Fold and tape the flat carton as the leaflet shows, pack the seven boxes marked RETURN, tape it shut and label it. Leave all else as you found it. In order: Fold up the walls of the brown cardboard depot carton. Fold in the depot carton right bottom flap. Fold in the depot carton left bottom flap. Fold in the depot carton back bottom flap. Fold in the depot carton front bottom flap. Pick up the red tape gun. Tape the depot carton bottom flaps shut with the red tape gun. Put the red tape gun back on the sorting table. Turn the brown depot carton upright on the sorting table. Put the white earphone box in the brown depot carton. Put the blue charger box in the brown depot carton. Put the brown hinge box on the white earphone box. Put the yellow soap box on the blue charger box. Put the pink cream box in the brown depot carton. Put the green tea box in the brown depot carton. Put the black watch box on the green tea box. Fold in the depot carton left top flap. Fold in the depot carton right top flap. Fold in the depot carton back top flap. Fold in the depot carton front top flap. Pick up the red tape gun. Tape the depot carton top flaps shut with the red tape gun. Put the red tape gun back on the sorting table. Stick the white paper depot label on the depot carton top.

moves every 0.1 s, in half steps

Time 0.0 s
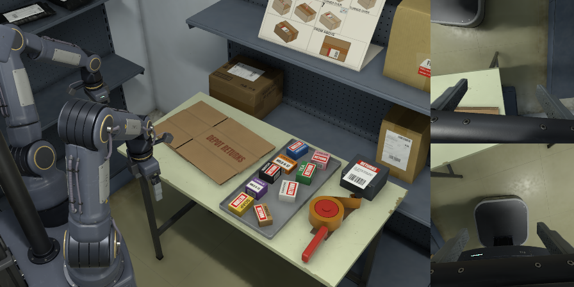C541 R435759501500600500559500419110e425649443 L383763598500600500441500581110e344657550

R499498498 L499498498
B504500503
B515502509
B529504518
B541505525
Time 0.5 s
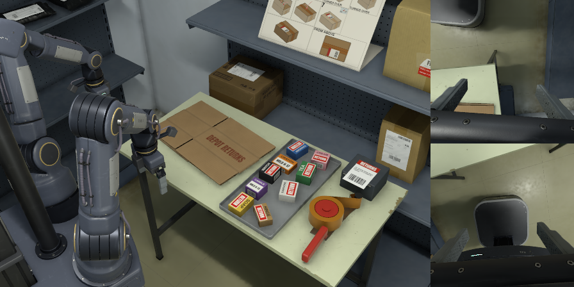C541 R440758510500600500562500422110e430649449 L383763604500600500438500578110e346657553

B551506531
B556508534
R499500498 B559509537
B556508535
B549506531
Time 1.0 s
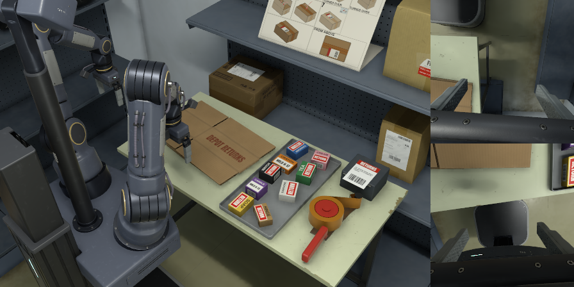C541 R455759541500600500572500430110e452649478 L386764628500600499428500570110e356657572

B541505526
B528504518
B514502509
hold
hold
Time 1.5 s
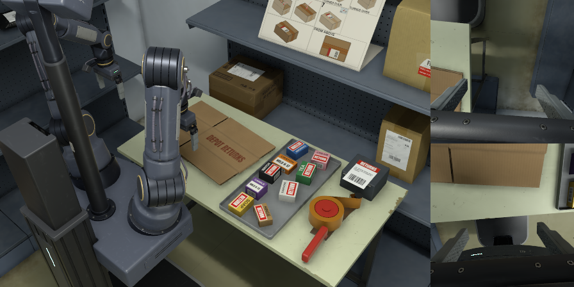C541 R458759552500600500575500434110e461649492 L386763635500600500425500566110e359657579

hold
hold
hold
hold
hold
E497500
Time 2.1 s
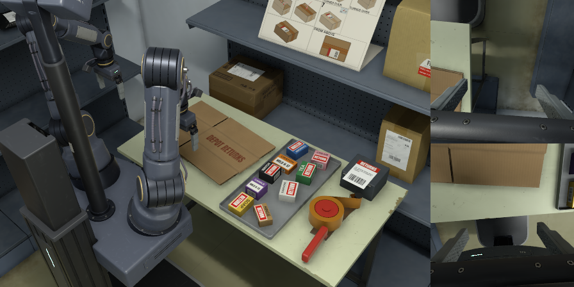C541 R458759552500600500575500434110e461649492 L386763635500600500425500566110e359657580

E479499
E450499
E422498
E409497
E420498
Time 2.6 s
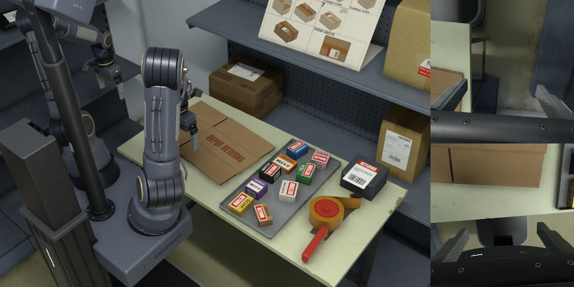C541 R458759552500600500575500434110e461649492 L386763635500600500425500566110e359657580

E447498
hold
hold
hold
hold
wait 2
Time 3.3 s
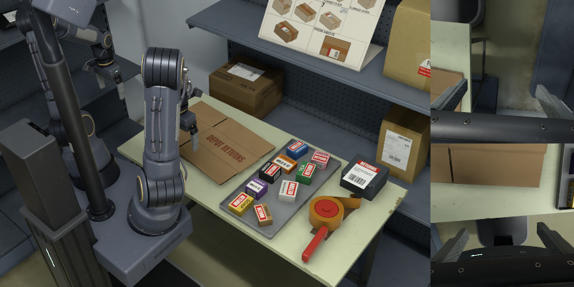C541 R458759552500600500575500434110e461649492 L386763635500600500425500566110e359657579

R538502504500474500460 L541498501499502499460
R576506507500446500500 L579498505496506496500
R594508510500438500500 L597498507496506496500
R591508510500436500500 L596496506496506496500
R592508507500436500500 L596496506495506494500
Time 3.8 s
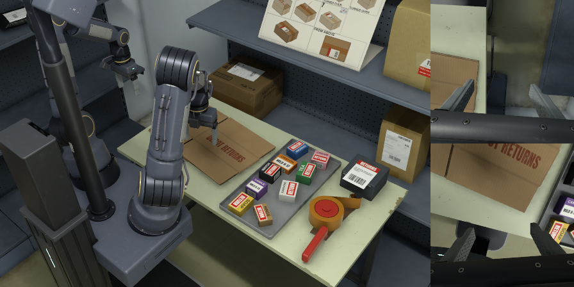C541 R474760554500600500594500465089e470652495 L402763637502600497427504569089e365660587

R590506508501436499500 L593496506495506494500
R589506510501438499500 L590496505496506496500
R587506508500438500500 L592496507496506496500
R587508508500438500500 L592498507495506494500
R589508510501436499500 L593498506496506493500
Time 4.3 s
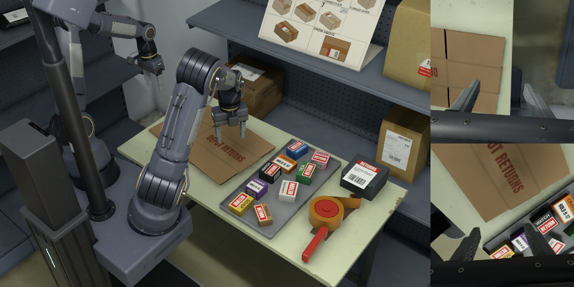C541 R501763557499600499595501530070e482657498 L431763639507599491432511573070e377666597

R589506510501436499500 L590498505498506494500
R582506508500442500500 L585496505496506496500
R552504505500464500500 L554496503
R517500501 L517498501500500497500
R499496499501498499500
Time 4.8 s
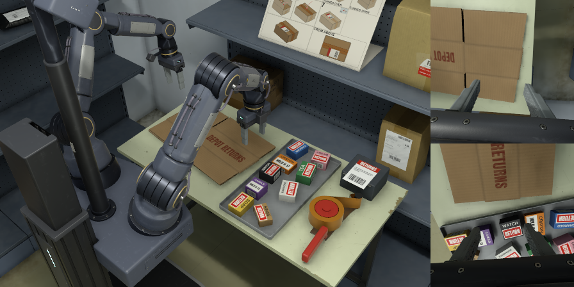C541 R518764559499600499576501565070e491662500 L448762641510599488436515575070e387672602

hold
hold
L499500499
R499506499e496508504 L499508499e500512503
R499520499e496522504 L499520499e500526503
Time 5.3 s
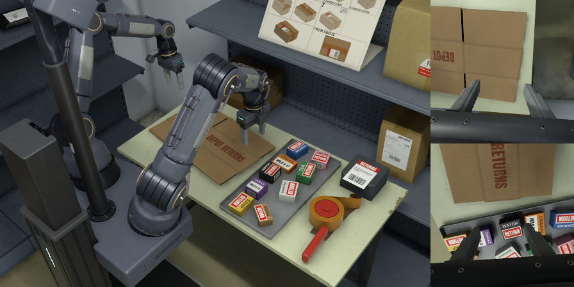C541 R518765559500600500576500565070e491662500 L448764641510599488436515575070e387673602

R497536500e500538503 L499536499e503540503
R499548499e503546503 L499546499e503546503
R499552499e502546506 L500550497e504548504
R499548499e502544506 L499548499e504546504
R499540499e501542501 L499540499e503542503
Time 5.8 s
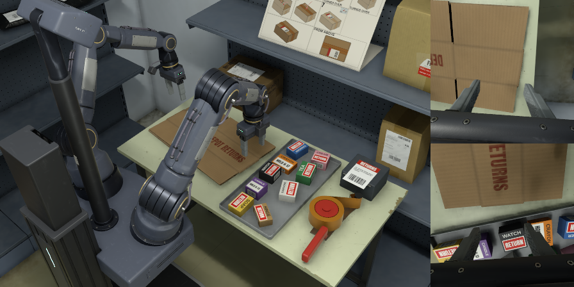C541 R518778560500600500576500565070e491673501 L448777641510599488436515575070e387684603

R500538497e500540500 L497538497e501542501
R500538497e500540500 L497538497e501542501
R499538499e500540500 L499536499e501542501
R499536499e500540500 L500536500e503542500
R499528499e499538496 L501528499e501540499
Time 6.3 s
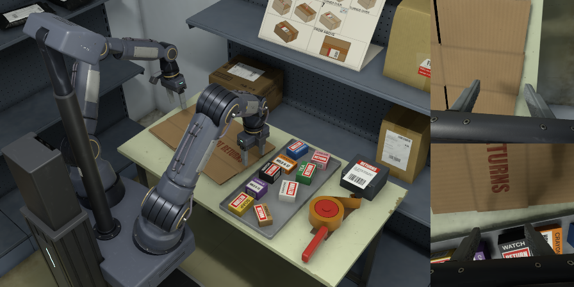C541 R518789559500600500576500565070e491684501 L448788641510599488435516575070e387695603

R499516499e499526496 L500514497e501528499
hold
L499498499
hold
hold
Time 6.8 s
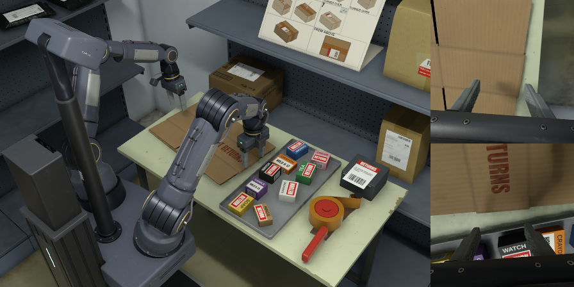C541 R518790559500600500576500565070e490688500 L448789641510599488436516575070e387698602

R499502499500500500480 L499502499
R487520498501500499500 L498520504
R477542499 L497540508
R483552499 L495548507
R493552498 L499544501
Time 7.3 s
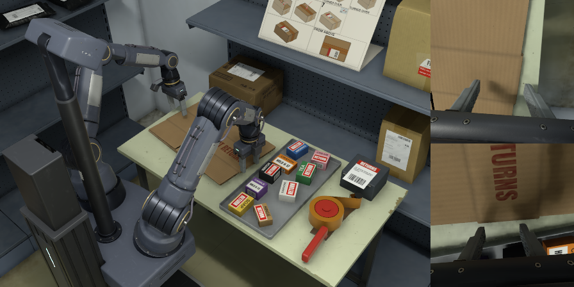C541 R515799560500600500576500565050e491689503 L447797642510599488435516575070e388701605

R500540497 L500532497
R500526497 L499518499500500500500
R499510499 L499508499
hold
hold
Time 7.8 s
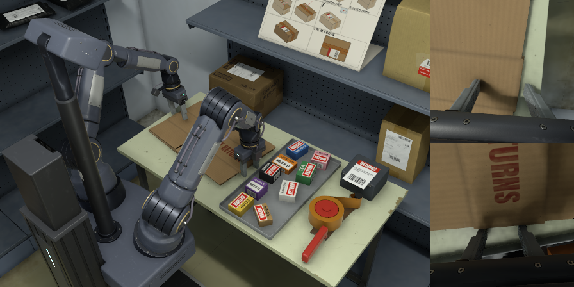C541 R515804559500600500576500565050e493691506 L447801642510599488436516575070e389703606

hold
hold
hold
L499496499
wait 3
R494500502 L506500492
R491496505 L511500485
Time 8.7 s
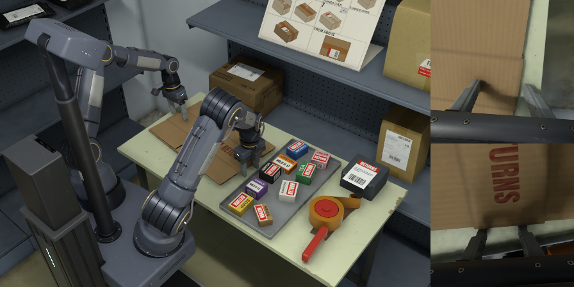C541 R515804559500600500576500565050e493691506 L447801642510599488435516575070e389703606

R493496507 L509494486
R496496504 L505486493
R494496505 L503484495
L502482496
R493496507 L500472497500502500500
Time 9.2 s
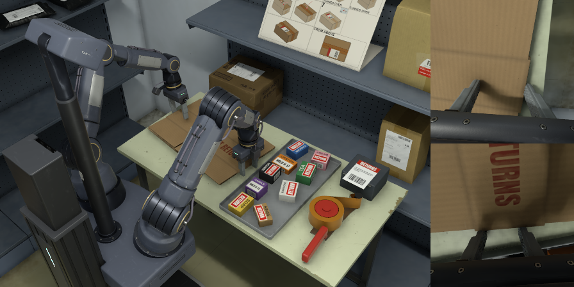C541 R514803560500600500576500565050e492691507 L448798641510599489435515575071e389702605

R491496511 L499460499
R488496513 L499452499500500500500
R485498516 L499448501500500500500
R479496524 L497434503501500501500
R473496530 L496424504
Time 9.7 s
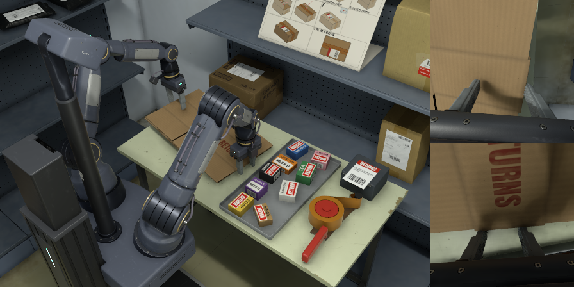C541 R511803563500600499576500565050e491692509 L447785643507599491435512575071e387697601

R467496538 L496412504500502500500
R459496547 L497406500500502500500
R450496558 L506392492501500501500
R441496569505498503500 L515388481501500501500
R436494575518498514500 L528394465500502500500
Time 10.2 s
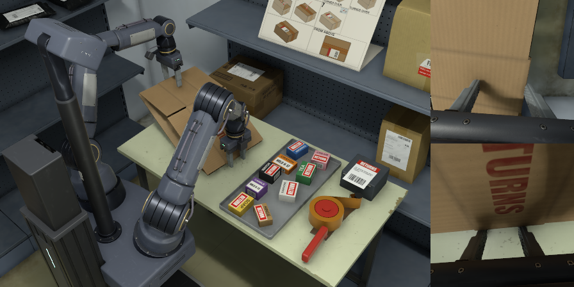C541 R504803572501600499576500565050e487694517 L445761645505600494435507575071e386692595

R442494567526502523500 L529404463501502501500
R451492557531502526500 L540418451501500501500
R456492550531500526500 L544436445501500501500
R465494539527500521500 L543460446503500503500
R477496526520500517500 L538478453
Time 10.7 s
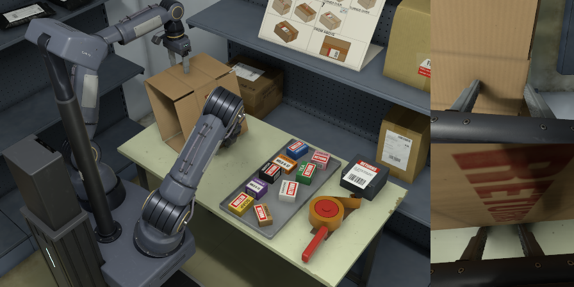C541 R489802590480595524576500565050e495697515 L456739633502600497435504576071e391689589

R482498519518500514500 L537488454501500501500
R485498513513500512500 L532494458
R493498507509500508500 L519498473
L506500489
hold
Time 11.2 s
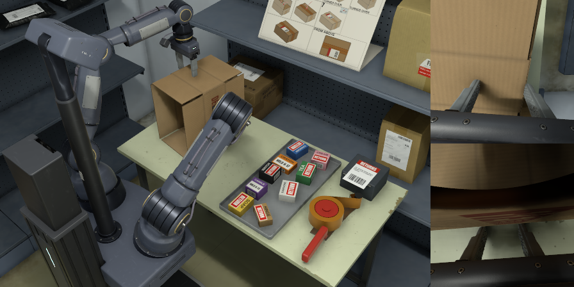C541 R486802593472590534576499565050e500700512 L463737625501600498435503576070e394688587

hold
hold
hold
R497498497
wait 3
R519478494497510518540
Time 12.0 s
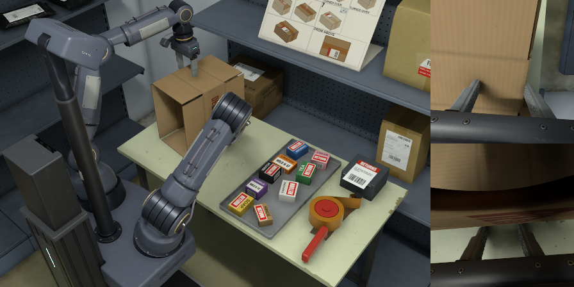C541 R486802593472590534576499565050e500700512 L463737625501600497435503576070e394688587

R536454487496522538500 L499500499503500500510
R538434480495534558500 L496500501504500502500
R526422475494542572500 L493500504
R515418481495548582500 L496504504496500498500
R508420491493550586500e537522448 L496506501491500492500
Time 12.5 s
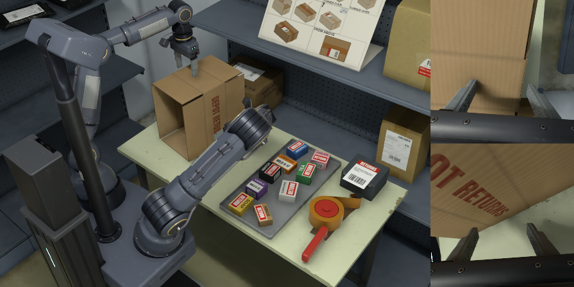C541 R494785588440566545580547537085e512704497 L462737625502600497435503576080e394688587

R500428500493552589500e532526455 L497508500487500488500
R491440508493552589500e532530458 L499508499484500485500
R484458515495550585500 L499510499478500482500
R479472521495546579500 L499512499473500479500
R477486523494540572500 L500510497472500474500
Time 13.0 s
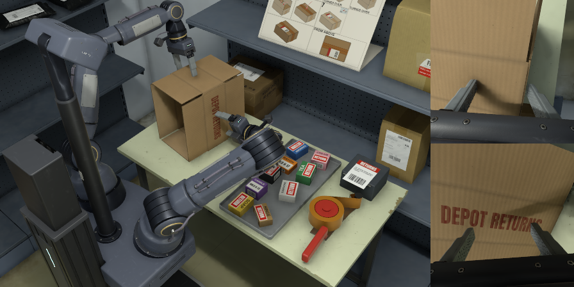C541 R492771590433520572535593506090e521713486 L462739625515597481437524574080e389690591

R479496521496534559500 L502508496469500471510
R484498515498520534500 L497502500460500466500
R488500511499508511500 L491500505449500457500
R493498507 L487504512445496450500
R494498502 L485510516442492447500
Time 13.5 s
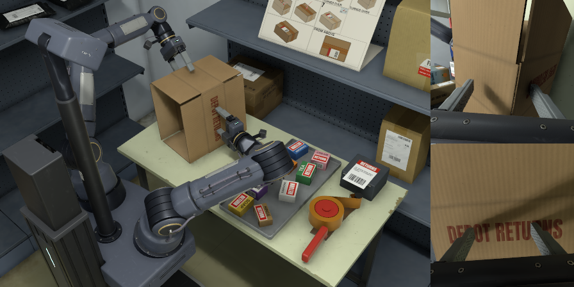C541 R488770595446501584501600499090e525721484 L461741626548568445455573551090e379697602

R496498501 L482514519441490445500e448566562
R496498501 L480514520441492445500
L479518521441492443500
L480526520448492447500
R497500500 L487554512464492462500
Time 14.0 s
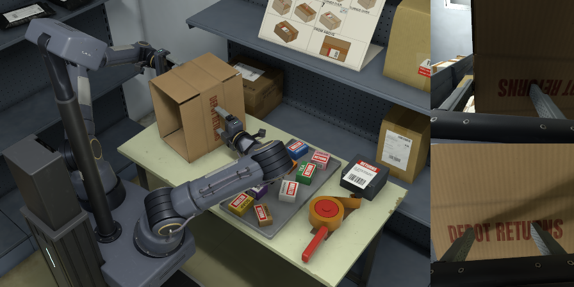C541 R488770595446501584501600499090e525720485 L456747633572500430500600500090e366718617

L493582504484494482500
R499498501 L502596496499496501500
R497498503501500501500 L505586493508496509500
R496498501 L505560490512498513500
R494498502 L506534489511500512500
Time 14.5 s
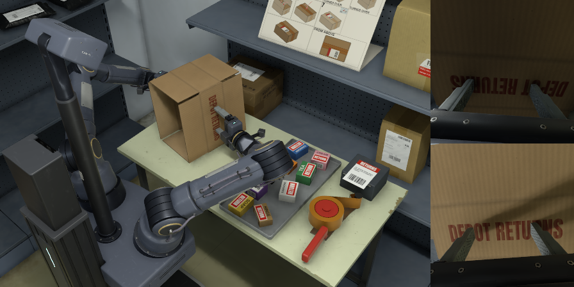C541 R487770596446501584501600499090e525721485 L455768633575495434504600497091e366729623

R494498505 L506516489
R494498505 L506504492
L505500493503500503500
hold
hold
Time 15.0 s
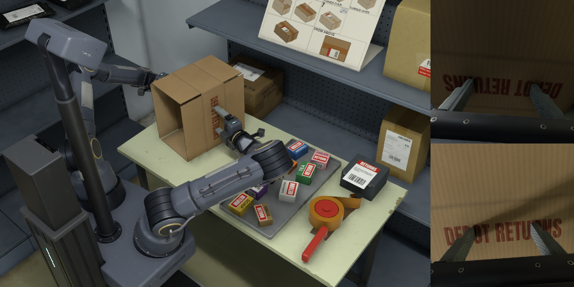C541 R487770596446501584501600499090e525721485 L456770632575499434501600500091e366729622

R494480502498500504500 L505482490498500504500
R496462501494500508500 L505462488495498510500
R495444494483498520500 L506442479483496523500
R497436487471498536500 L505436472471494536500
R498438483460498546500 L505440466462492547500
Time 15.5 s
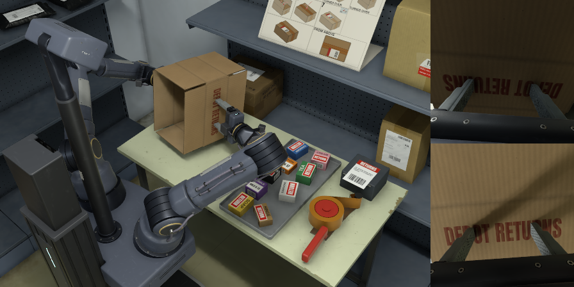C541 R488760595445504584485598486090e520711483 L456760630577502436486598486090e365718618

R500448482455498548500 L505450463457492551500
R501464480452498548500 L505464463454492554500
R503476482449498551500 L505478461451492557500
R508486488447496552500 L500496455451490557500
R513494497446496551500 L492512446450492555500
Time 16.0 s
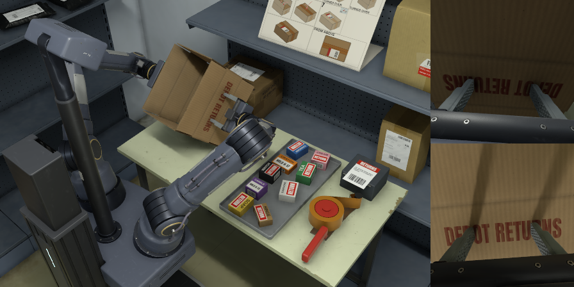C541 R490752589439516578447565445090e510698481 L455753622579514440447565446090e365703607

R517510504446496548500 L490526437451494554500
R518528511449496545500 L488534433453494552500
R515546516452496540500 L489538430456494547500
R510556523458496534500 L491538433462496539500
R504548529470498524500 L495532440476498527500
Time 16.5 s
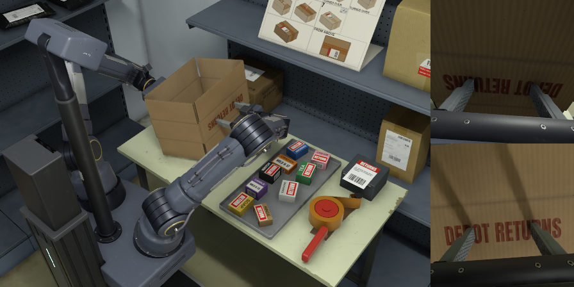C541 R497762592429524566434509425090e513704493 L451763606574523437434508425090e366697602

R500532530485500510500 L499520453488500513500
R494518521496500504500 L502510469
R492510509 L504504486
R492502491 L504500504
R492498475 L506498522
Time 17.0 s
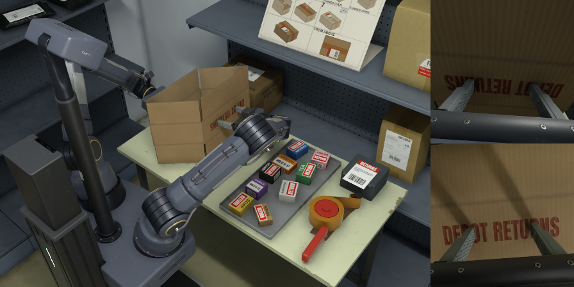C541 R497767595427524564434500425090e515708497 L451767600573524436434500425090e366697602

R489498467 L509496532
R485498462 L514496533
R480498462 L518498532
R477498465 L522498531
R472498469 L525498528
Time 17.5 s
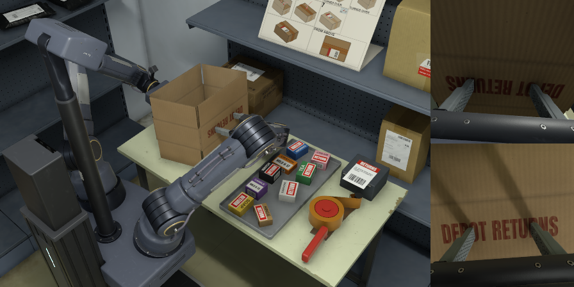C541 R494767586428524565433501425090e514704490 L454767610572524435433500425091e369702606

R472500474 L526500523
R478504485 L518502511
R486506496 L511506501
hold
hold
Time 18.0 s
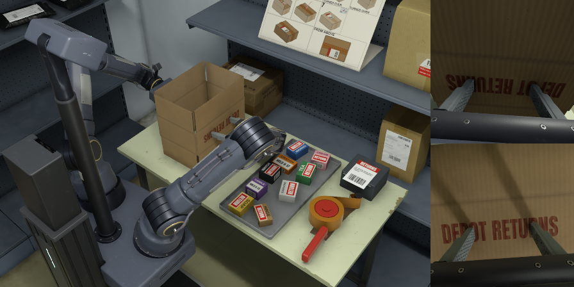C541 R491768581428524565434501425090e513703488 L456768614573523435433500425090e372704609

hold
R496478493500496497460 L493496507503498503520
R499456477501492492460 L478484520507498505500
R490446450504484475460 L474450525518496511500
R478444424510472457460 L480418523529494520500
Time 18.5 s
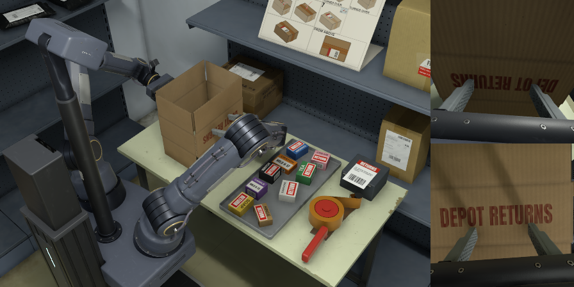C541 R490761576426530560439507421075e507696483 L453764618573530438435502424090e370700605

R466444410513464446460 L489400518537494526500
R456448411514458440460 L496398517541492528500
R443452414517452432464 L508396515543492531500
R434458420519448425500 L518398511545492532500
R430468433517448423500 L531412508546492531500
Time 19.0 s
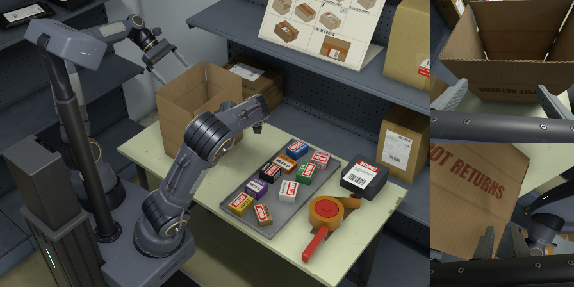C541 R477747553435566538491543410019e482681465 L454736623562569463438514423110e368685585

R428472452518446420500 L542426503545492530500
R436482482516450427500 L557456498538492525500
R440490508515456436500 L570482494533492522500
R444496528514460440500 L581504489530494519500
R448498541515460441500 L586516485527496519500
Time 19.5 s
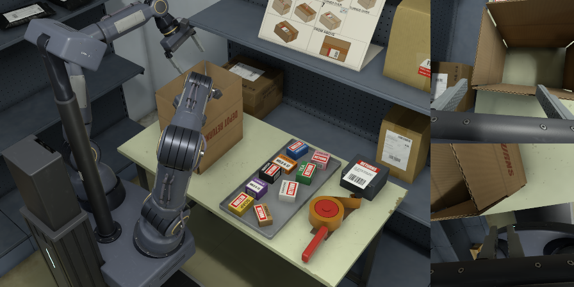C541 R460743550477593530559538429014e470679455 L471726622544590495438526426110e381683581

R449498545515462444500 L585522484526496517500
R448498546513462443500 L582520484525496516500
R446496548513462443500 L549510489515496508500
R450494547515464447500 L513502497
R466494530511476467500 L497498500
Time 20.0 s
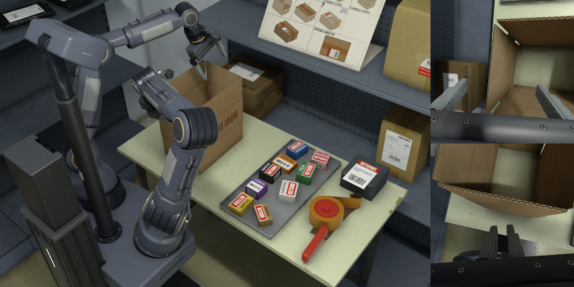C541 R445743563514591540592503460014e478678474 L487730620534594511437531429110e397685580

R490496509504492489500
R501498499
hold
hold
hold
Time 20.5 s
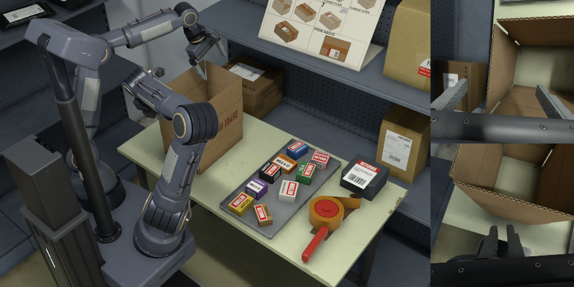C541 R444742564517589542593499464014e477678476 L487730620534593511437531429110e396685580

R514500504500498500500 L489534491501496501500
R526500509500494500500 L483562483501494501500
R526500514 L483552481500496500500
R520498517 L483530481
R513498518 L484510482497500503500
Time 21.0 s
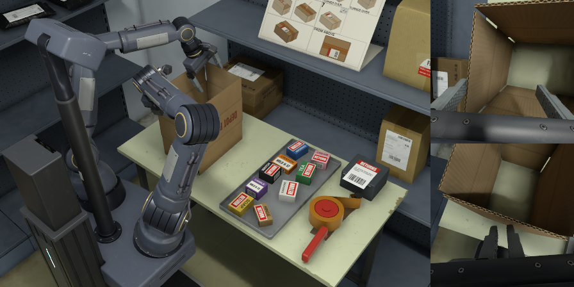C541 R450742568516589542594500466014e479679475 L483741616533594513439531427110e392683578

R509498513 L485500484496500504500
R507498507 L491498487496500504500
hold
hold
hold
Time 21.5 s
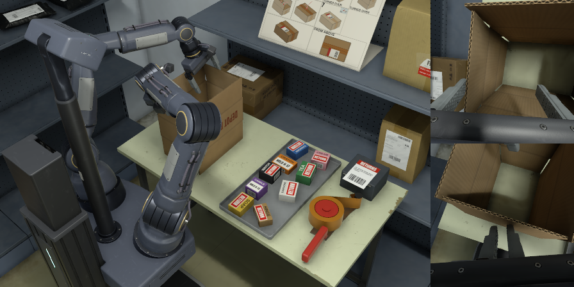C541 R451742570516589542594500466014e479679477 L482741614531595510439528426110e391683578

R509500510 L485500484493500504500
R520504525 L474500467485500510500
R526512533 L470502463479500519500
R529520533 L470504463475500523500
R527534530 L476504470476500518500
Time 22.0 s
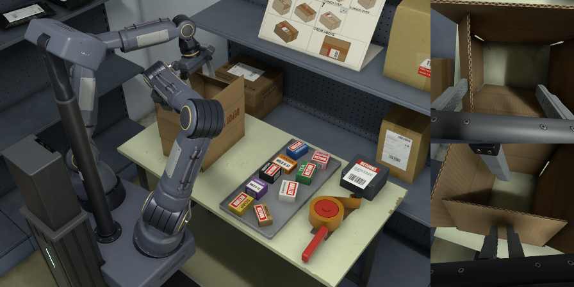C541 R457745577516589542594500466014e481680482 L475742606518598494436507423110e392683579

R521546524 L483504481484500512500
R513550515 L487510485491500508500
R505546503 L490518485
R500534497 L484534479
R499524496 L483548478e481498503
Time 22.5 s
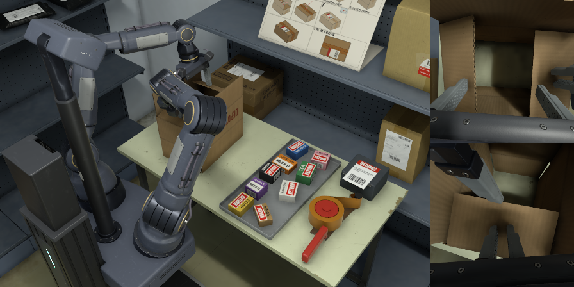C541 R460753580516589543594499466014e483681487 L472747602514598489436501423110e391683579

L485558484
L489562488
Re508506506 L493540495
L496516498
hold
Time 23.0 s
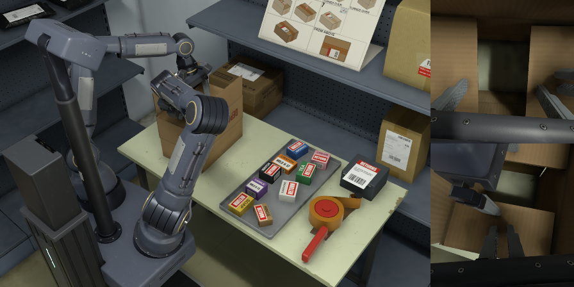C541 R460755580516589542594499466014e484682487 L470756600514598489436500423110e390683580

hold
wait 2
R488470484500496500500
R475444463500492500500
R466434429500496503500
R472444402498502510500
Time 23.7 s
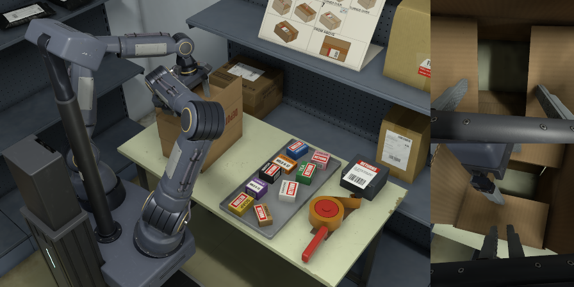C541 R455745572513589543595500469014e481679477 L470756600514598489436500423110e390683580

R518464388495506518500
R569484394491508526500
R608494429491512538500
R625496475489514547540
R628486530486516550540
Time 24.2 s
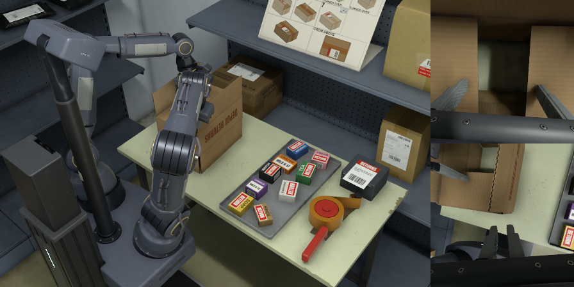C541 R474740551490593536588525460014e467679453 L470756600514598489436500423110e390683580

R623476576486516550540
R603482593489514545540
R580492587491512535500
R537510569493508519500
R495522552
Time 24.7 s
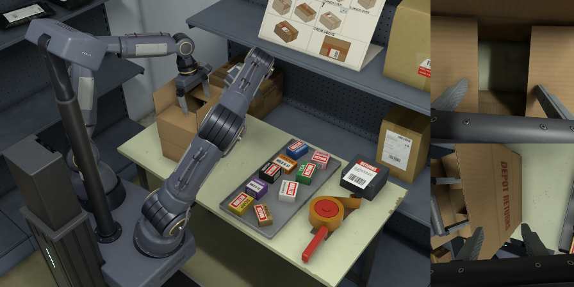C541 R499737571460587530569549447060e493686481 L470757600513598489436500423110e390683580

R471520539
R463512530501502499500
R461518529
R461528529
R467544524
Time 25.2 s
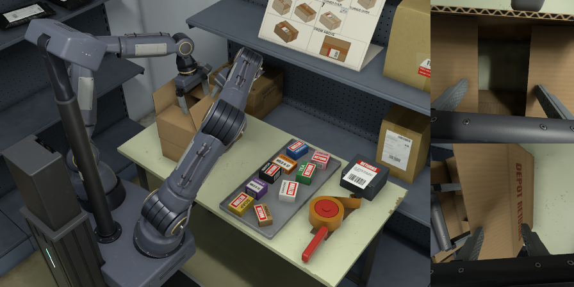C541 R490742581461587531569550447060e494687487 L470756600514598489436500423110e390683580

R475554517
R485556508
R491554502500500500500
R494550500506500510500
R494548500513498518500 L500494500500502500460
